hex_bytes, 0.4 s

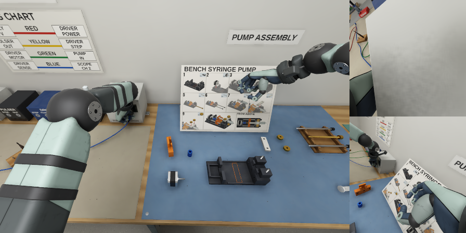R 235 314 407, -40 90 -19, -43 0 90, 12, tips 14 22 90, 15 57 92, 5 37 62, -9 33 55. L -215 533 508, 36 90 24, 90 -41 16, 0, tips 10 -32 89, 15 -48 91, 6 -38 52, -8 -36 47. Base. Head 0 45. Camera 570, 0 71 71, 100 0 0

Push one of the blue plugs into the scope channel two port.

7FF805801800800800D998008008008008008008008008008008008007C27F47F47F07FD83DFFF8008008008008008008008008008008008008048007FE800800
